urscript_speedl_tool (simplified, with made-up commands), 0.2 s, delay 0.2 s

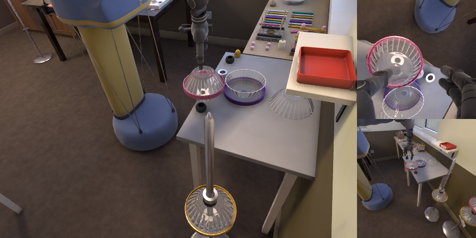R 48 559 941, 3 98 18, 12 -19 98, 106, tips 0 -65 177, 15 63 179, -15 63 179. Base. Camera 1500, -7 71 70, 99 10 0

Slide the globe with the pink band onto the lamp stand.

speedl(in_tool([0.087, -0.030, -0.017, -0.51, -0.18, 0.50]), a=5)
rq_move(0)
set_thumb([0.000, 0.000, 0.000])
set_index([0.000, 0.010, 0.000])
set_middle([0.000, 0.007, 0.000])
set_base([0.000, 0.000, 0.00])
